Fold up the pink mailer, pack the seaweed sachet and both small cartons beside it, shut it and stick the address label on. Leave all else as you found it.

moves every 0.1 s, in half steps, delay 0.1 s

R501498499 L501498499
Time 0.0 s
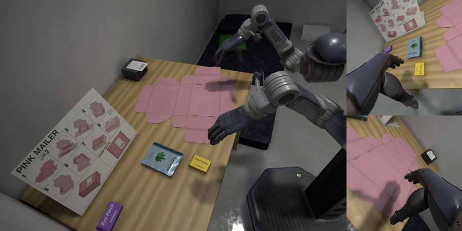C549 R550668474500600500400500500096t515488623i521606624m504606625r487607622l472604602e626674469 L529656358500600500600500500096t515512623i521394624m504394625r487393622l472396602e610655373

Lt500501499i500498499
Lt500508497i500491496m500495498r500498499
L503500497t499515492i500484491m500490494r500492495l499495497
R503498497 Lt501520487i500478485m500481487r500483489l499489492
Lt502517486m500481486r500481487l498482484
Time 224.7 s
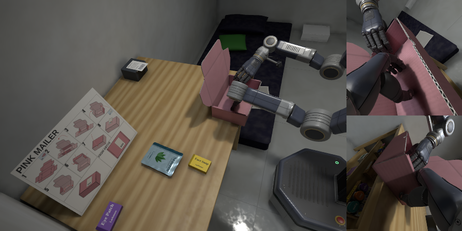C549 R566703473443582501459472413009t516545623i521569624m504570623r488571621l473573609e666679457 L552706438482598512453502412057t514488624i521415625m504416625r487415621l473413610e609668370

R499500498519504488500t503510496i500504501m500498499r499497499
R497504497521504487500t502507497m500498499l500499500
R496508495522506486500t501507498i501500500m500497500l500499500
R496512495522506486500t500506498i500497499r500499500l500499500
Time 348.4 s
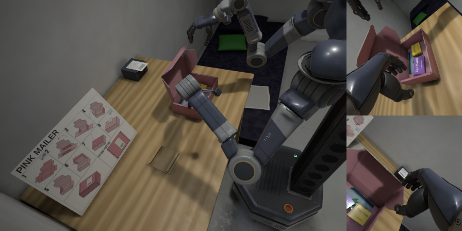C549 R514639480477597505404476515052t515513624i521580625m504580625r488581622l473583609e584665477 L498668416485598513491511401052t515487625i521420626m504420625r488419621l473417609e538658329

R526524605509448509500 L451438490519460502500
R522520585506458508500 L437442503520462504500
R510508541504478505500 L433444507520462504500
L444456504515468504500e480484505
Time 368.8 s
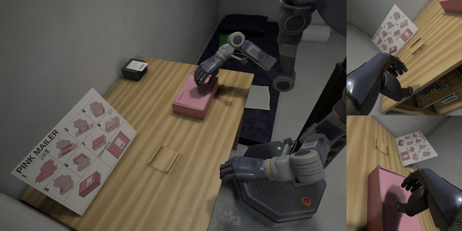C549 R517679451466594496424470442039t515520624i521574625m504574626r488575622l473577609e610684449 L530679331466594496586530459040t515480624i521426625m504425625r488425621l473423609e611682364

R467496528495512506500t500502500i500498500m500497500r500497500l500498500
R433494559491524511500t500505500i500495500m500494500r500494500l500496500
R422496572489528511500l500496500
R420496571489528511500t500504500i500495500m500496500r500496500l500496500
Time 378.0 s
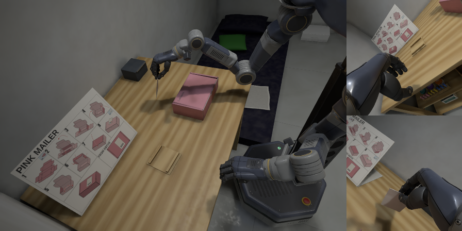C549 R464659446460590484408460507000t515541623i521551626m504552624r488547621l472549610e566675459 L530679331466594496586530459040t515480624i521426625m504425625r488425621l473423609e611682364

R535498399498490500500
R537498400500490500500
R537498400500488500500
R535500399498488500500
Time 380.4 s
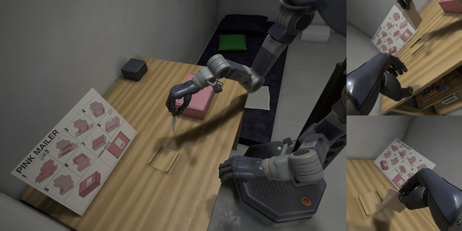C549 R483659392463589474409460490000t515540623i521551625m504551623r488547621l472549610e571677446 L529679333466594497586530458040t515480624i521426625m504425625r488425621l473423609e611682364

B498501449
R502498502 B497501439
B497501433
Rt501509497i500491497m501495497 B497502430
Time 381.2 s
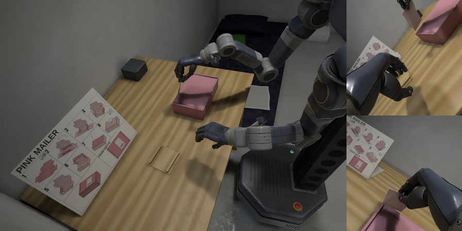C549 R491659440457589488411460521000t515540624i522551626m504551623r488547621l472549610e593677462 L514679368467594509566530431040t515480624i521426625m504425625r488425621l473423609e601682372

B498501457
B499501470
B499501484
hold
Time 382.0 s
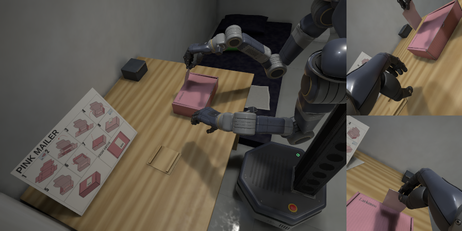C549 R500659462455589495416460536000t515540624i522551626m505551623r488547621l472549610e603677466 L511679388469594514554530421040t515480624i521426625m504425625r488425621l473423609e598682375

R509508505497498508500 L489496520495514498500t501495500i500503500m500501500e476512327
R511510506497498508500 L492500521496516495500t500498500i500502500m500502500e460490301
R511510506497498508500 L489496525498516496500t501494500i500503500e444472343
R508512508497498508500 L486494528497516497500t500501500i500501500e432466397
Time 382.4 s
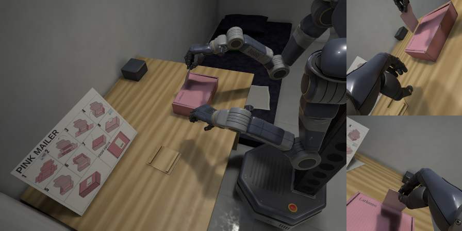C549 R502661463452587493417457536000t515540624i522551626m505551623r488547621l472549610e607679466 L509679391471595514548526416036t515478624i521428625m504426625r488427621l473425609e592683346

R505518507 L477492543494524496500i500499500e404458422
R505526502 L469490558491532495500i500499500
R517526495501500502500 L464488562490538493500
R534524487502500505500 L463486565490540493500
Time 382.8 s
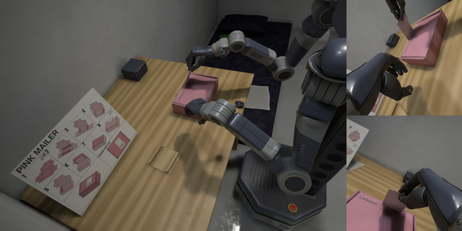C549 R502665464449585492418455536000t515540624i522551626m505551623r488547621l472549610e613681465 L504678400478597513532520407036t515478624i521428625m504427625r488427621l473425609e571673326

R541524484501500508500t501511496 L464486566489540494500
R541528484501500508500 L466486566489538494500
R536532486504500509500m500496498 L466488566490538493500
R531536486505500511500 L464488566490540493500
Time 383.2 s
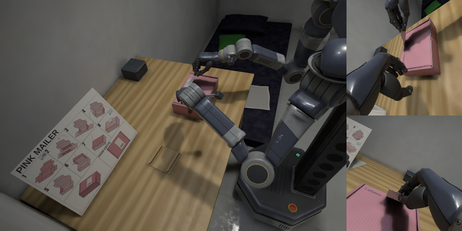C549 R510671461445583493421450535000t515539624i522550625m505551623r488547621l472549610e626684460 L496675415488599509503510401036t515479624i521428625m504427625r488427621l473425609e543658329

R527540488506500513500 L464488566490540493500
R526540490507500516500 L466488567490538493500
R523540492508500518500 L481494570491530495500
R518538492508500518500 L498504575494522496500e468458582
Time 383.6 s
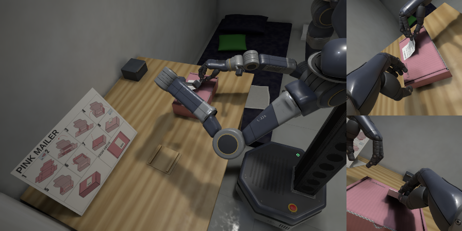C549 R515679458436577497426441533000t515539624i522550625m504550623r488547621l472549610e641684456 L487673429496600504473503404036t515479624i521428625m504427625r488427621l473425609e526644347

R513526494506500513500 L518516580497512499500e483478571
R505510498 L533524584498504501500e499498562
L543530586e506506558
L542534584e508508558
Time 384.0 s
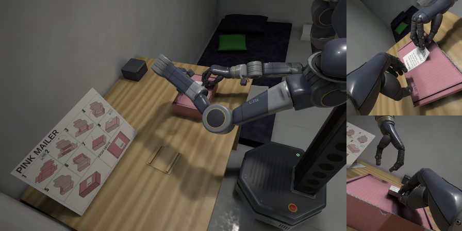C549 R518685457430571500432433530000t515539624i522550625m504550623r488548621l472549610e648683453 L490676447499600501462500407036t515479624i521428625m504427625r488427621l473425609e522638363

L535538570e510510548
L528544549
L516540526
L506532508
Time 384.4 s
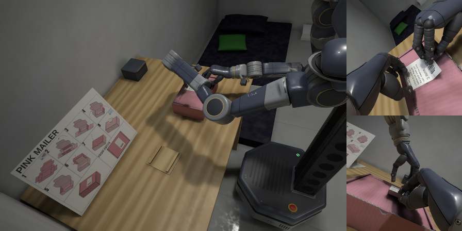C549 R518685457430571500432433530000t515539624i522550625m504550623r488548621l472549610e648683453 L497684462499600500463500407036t515479624i521428625m504427625r488427621l473425609e524641374

L502518499
hold
Lt500499500i500500501
Rt502511496i499493497m500497499r500498499 Lt501494500i500502500m500501500
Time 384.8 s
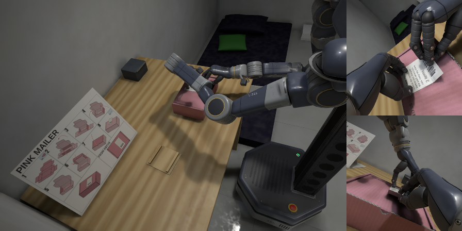C549 R518685457430571500432433530000t515539624i522550625m504550623r488548621l472549610e648683453 L499688464498600501463500407036t515479624i521428625m504427625r488427621l473425609e525642375

Rt502510497i499494498 Lt501490498i500505499m500503499
Rt501504499i499498499m500499500r500499500
Rt500499500i500501500m500501500r500501500 Lt500494499i500502500m500501500
Rt500498500i500502500m500502500r500502500l500502500 Lt500500501
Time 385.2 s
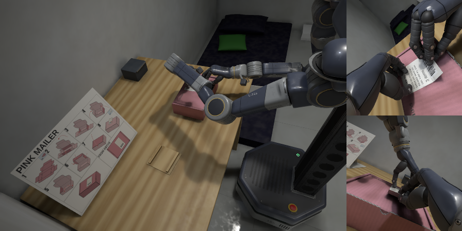C549 R518685457430571500432433530000t515538624i521549625m504550623r487547621l472549610e648683453 L499689464498600501463500407027t516472623i521431624m504430624r488427621l473425609e525642375

Rt500498500i501505501m500504500r500504500l500504500 Lt499504501i500498501
Rt500497499i501508501m500505500r500505500l500505500 Lt500505501i500497501m500498501
Rt500493499i501517501m500508501r500511500l499512500
Rt500493499i500515500m500508501r501508500l500514500 Lt500505501i500496501
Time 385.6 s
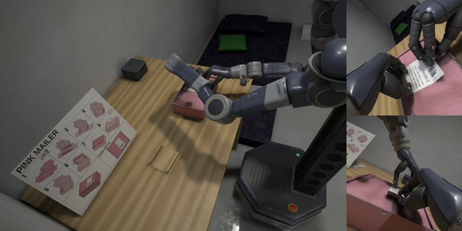C549 R518685457430571500432433530002t515534625i521549625m504554623r487551621l473552609e648683453 L499689464499600501463501407025t516471623i521432625m504430624r488427621l473425609e525642375

Rt500494500i500510500m500506502r500510500l500510500
Rt500496500i499503499m500504501l501505500 Lt499505501
Rm500502501
R518496492l500501500
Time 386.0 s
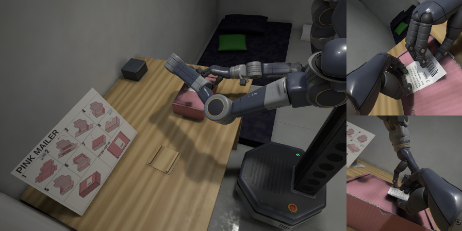C549 R517685457430571500432433530021t515527624i521564626m504562625r488563621l472565609e648683453 L499688464498600501463501407027t516473623i521432625m504430625r488427621l473425609e525642375

R537496484t499500500
R546494480
R547492482499498498500t501501500
R527496508502498486500t501503500
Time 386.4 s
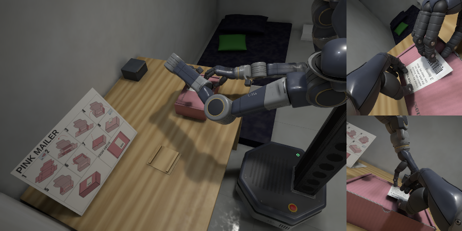C549 R523684455430571500432433530021t514526624i521563625m504563625r487564621l473566610e654681451 L499688464499600501463501407030t516475624i521430625m504429625r488427621l473425609e525642375

R505496537508498473500t501504500
R495496548509496465500
R496494550509494465500 Lt499503501
R498494549511494465500
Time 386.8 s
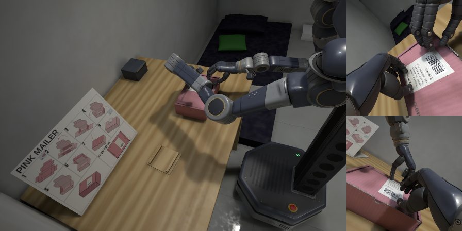C549 R527684461443582502421445526018t515530624i521563625m504563625r487564621l472566610e651682454 L499688464499600501463501407031t516475624i521430625m505429625r488427621l473425609e525642375

R498494549511494465500
R498504536507496475500
R500516520502498486500
R501524508
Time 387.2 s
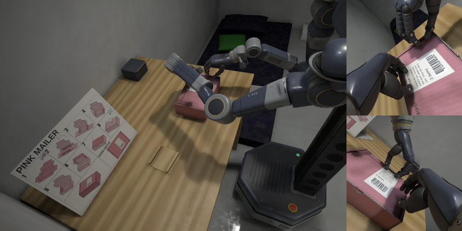C549 R527684471464593506409463519017t515531624i521563625m504563625r487564621l472566610e637684456 L499688464499600501463500407031t516475624i521430625m505429625r488427621l473425609e525642375

R501528502 L500510496
R500520500502502499500 L511510491
L524510485
Rt499497501 L531510482
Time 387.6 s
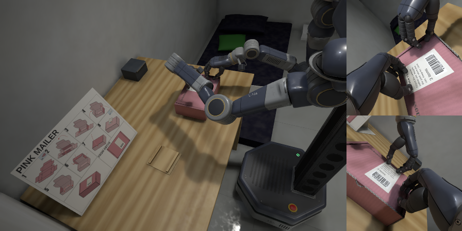C549 R527688472466594507408465519015t516532623i521563625m504563625r487564621l472566610e637684456 L500688464498600501463500407031t514475624i521430625m504429625r488427621l473425609e525643374

L533510481
R500510500500500500500 L534510483
Rt499496501 L534510483
Rt500496502 L534510483e506514473
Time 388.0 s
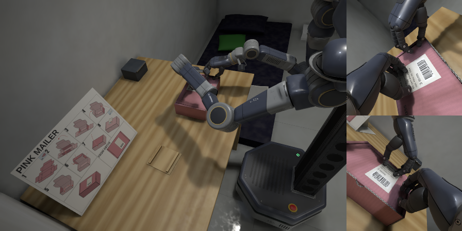C549 R527688472466594507408466519015t515532623i521563625m504563625r487564621l472566610e637684456 L506689461498600501463500407033t513477624i521429625m504429625r488427621l473425609e526647368

L534508483e505510476
Rt500495502 L534508483
L534508483
Rt499494501 L534508483
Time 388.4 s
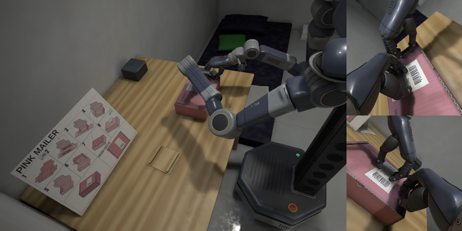C549 R527688472466594507408465519015t515532624i521563625m504563625r487564621l472566610e637684456 L513689458498600501463500407034t512477624i521429625m504429625r488427621l473425609e527649363

L532508484
Rt499493501 L525508487
hold
hold
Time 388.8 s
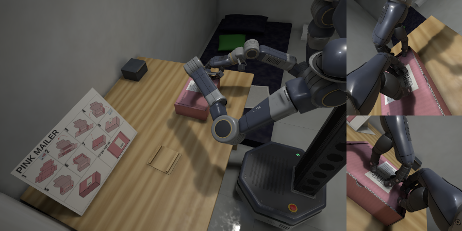C549 R527688472466594507408465519015t515532624i521562625m504563625r487564621l472566610e637684456 L519689455498600501463500407033t512477624i521429625m504429625r488427621l473425609e529652360

Rt499493501i501501500
Rt499492501
Rt499492502 L513508494
Ri500501501 L522508490
Rt499492502i500501501 L518508492
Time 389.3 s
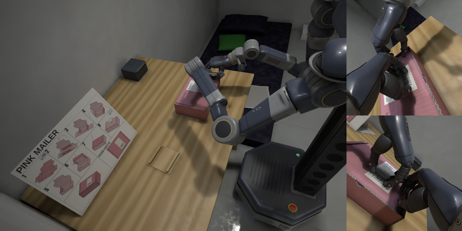C549 R527688472466594507408465519016t515531624i521563625m504563625r487564621l472566610e637684456 L519689455498600501463500407033t512477624i521429625m504429625r488427621l473425609e530652359

L508508494
R501512502
Rt499491501
R500500500500500500500i500499499
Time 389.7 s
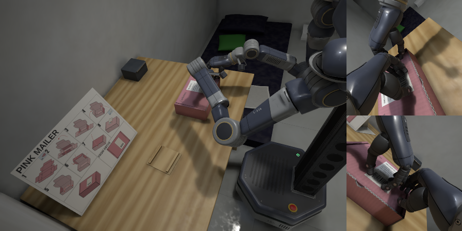C549 R527688472466594507408465519017t515531624i521564626m504563625r487564621l472566610e637684456 L521689454498600501463500407034t512477624i521429625m504429625r488427621l473425609e530653358

hold
Rt499492501
Rt499495501
R502500499
Rt499496501
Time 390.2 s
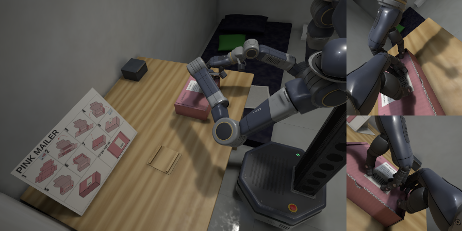C549 R527687472466594507408465519020t515527625i521563625m504563625r487564621l472566610e637684456 L521689454498600501463500407034t512477624i521429625m504429625r488427621l473425609e530653358

R502500499
Rt500498500
Rt500499500
R502500499t500500501
Rt500501500
Rt500501500
R500500500t500501499
Rt500496499i500506500m500506500r500505500l500505500 L502496495i500499500m500499500
Rt501486499i500514500m500514500r500512500l500512500 L499462487t503505500i500495500m500495500r500496500l500496500
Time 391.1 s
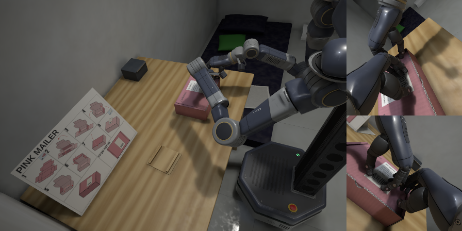C549 R527687472466594507408466519020t515528625i521563625m504563625r487564621l472566610e637684456 L521689454498600501463500407034t513477624i521429625m504428625r488427621l473425609e530653358

R503488503t501480499i500520500m500516500r500518501l499519500 L491432475503498501500t501510500i500490500m500490500r500491500l500494500
R509462511t500479499m500516500r500516500l500515500 L480442450505492502500t500512500i500489500m500489500r500489500l500492500
R516444526501494497500t500489500 L468466429507486506500t500509500i500492500l500494500e512506433
R527454547499480494500t500498500m500505500l501503499 L464480418510486507500l500495500e524514426
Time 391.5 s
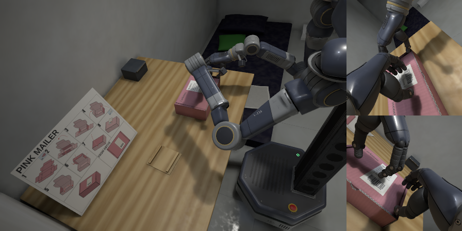C549 R528682474466594507408466519059t515508624i521583625m504582625r487583622l472585610e635684456 L518678446497600503467502406054t515488624i521418626m504418625r488417622l473418610e529651353

R537470564499470494500 L463484416510486507500l500496500e534518428
R541476572499468494500t500503500 L464484418510484507500e539518435
R539478573501466493500 L464484418510484507500
R539476573501466493500 L461484417510484507500
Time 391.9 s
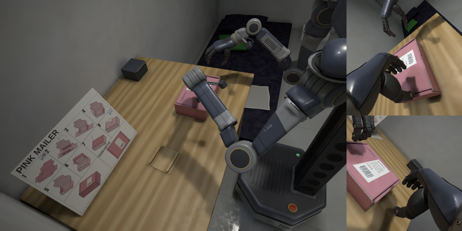C549 R536675488470596500404470498060t515508624i521584625m504584625r487585621l473587609e626684459 L509674428490599511478508403059t515491624i521416626m504416625r488415621l473413609e536655337

R536478561499470494500 L461484417508484508500
R522488534498484496500 L464484418508484508500
R507498510499496498500 L468486429507486506500e535508465
R502500499 L484492459504492505500
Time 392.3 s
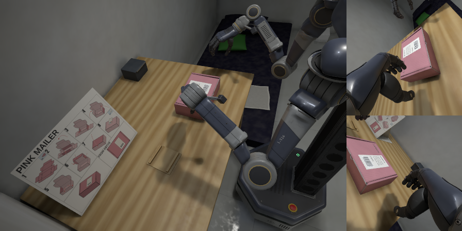C549 R541672499474596495405473481060t515509624i521584625m504584625r487585621l473587609e616681468 L500671410483597516490515402059t515491624i521416626m504416625r488415621l473413609e547660326

hold
L501500502
hold
hold
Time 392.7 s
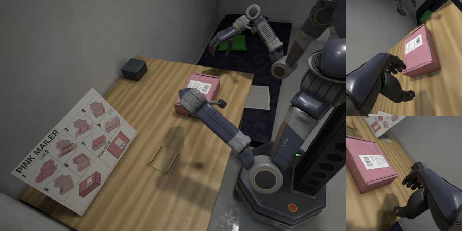C549 R541672498474597495405474481060t515509624i521584625m504584625r487585621l473587609e616681468 L498670407481597517491516402059t515491624i521416626m504416625r488415621l473413609e550660324

hold
hold
hold
L503498501
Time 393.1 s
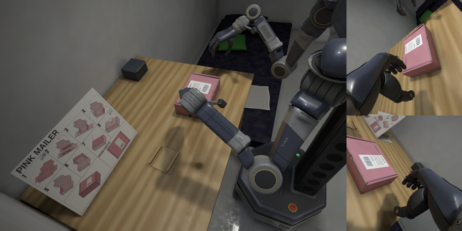C549 R541672498474597495405474481060t515509624i521584625m504584625r487585621l473587609e616681468 L498670406481597517491516402059t515491624i521416626m504416625r488415621l473413609e549660324

hold
hold
hold
hold
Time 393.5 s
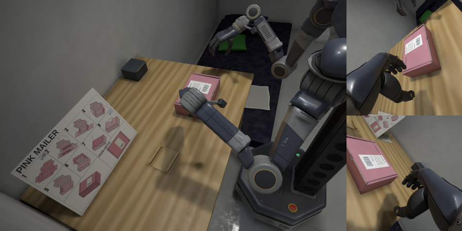C549 R541672498474597495405474481060t515509624i521584625m504584625r487585621l473587609e616681468 L498670407481597517491515402059t515491624i521416626m504416625r488415621l473413609e549660324

done
